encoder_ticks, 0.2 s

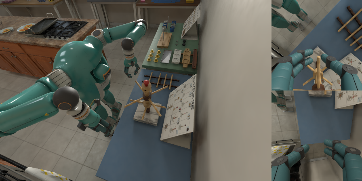R joints 133 108 -102 116 109 -92 33, 367 -401 379, 18 1 -98, 98 0 18, 34, tips 0 -26 146, 12 25 146, -12 25 147. L joints 97 50 -63 122 -80 95 136, 339 65 275, 1 -1 -100, 75 67 0, 18, tips 0 18 145, 12 -17 146, -12 -17 146. Torso joints 478. Base. Camera 624 -547 902, -27 58 -77, 95 30 -10
3557,3282,884,3370,3285,1007,2421,34,0,-26,146,12,25,146,-12,25,147,3148,2612,1330,3433,1142,3128,3591,18,0,18,145,12,-17,146,-12,-17,146,478,0,0,2048

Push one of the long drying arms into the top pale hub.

3558,3283,884,3370,3285,1006,2421,33,0,-26,146,12,24,146,-12,24,147,3078,2669,1309,3450,1083,3111,3462,18,0,18,146,12,-17,146,-12,-17,146,478,0,0,2048
